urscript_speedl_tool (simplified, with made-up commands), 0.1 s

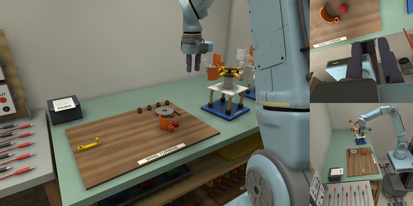R 120 191 700, 0 100 1, 90 0 43, 23. Base. Camera 417, -1 42 91, 100 3 0

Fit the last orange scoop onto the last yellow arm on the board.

speedl(in_tool([-0.071, -0.247, 0.121, 0.00, 0.01, -0.29]), a=5)
rq_move(163)
set_base([0.000, 0.000, 0.00])
